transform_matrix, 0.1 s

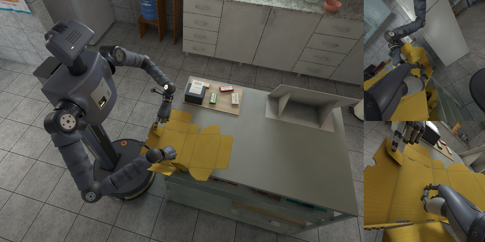R 464 -97 885, -3 -5 -100, 42 91 -6, 0, tips 33 78 95, 29 110 122, 6 40 64, -10 38 59, -22 37 54. L 360 114 895, 0 -29 -96, -2 96 -29, 0, tips 33 -78 95, 29 -111 121, 6 -40 64, -10 -38 59, -22 -37 55. Base. Camera 678 -565 2002, -15 54 -83, 96 27 1
right matrix: -0.909 0.415 -0.028 0.464 0.416 0.908 -0.055 -0.097 0.003 -0.062 -0.998 0.885; gripper: 0.000; thumb: 0.033 0.078 0.095; index: 0.029 0.110 0.122; middle: 0.006 0.040 0.064; ring: -0.010 0.038 0.059; little: -0.022 0.037 0.054
left matrix: -1.000 -0.021 0.005 0.360 -0.021 0.956 -0.293 0.114 0.002 -0.293 -0.956 0.895; gripper: 0.000; thumb: 0.033 -0.078 0.095; index: 0.029 -0.111 0.121; middle: 0.006 -0.040 0.064; ring: -0.010 -0.038 0.059; little: -0.022 -0.037 0.055
base: 0.000 0.000 0.000

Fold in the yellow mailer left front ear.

right matrix: -0.905 0.421 -0.058 0.463 0.425 0.896 -0.127 -0.103 -0.001 -0.140 -0.990 0.868; thumb: 0.033 0.079 0.095; index: 0.025 0.096 0.126
left matrix: -0.993 -0.109 0.040 0.370 -0.117 0.933 -0.341 0.123 0.000 -0.343 -0.939 0.901; index: 0.030 -0.110 0.122; ring: -0.010 -0.038 0.058
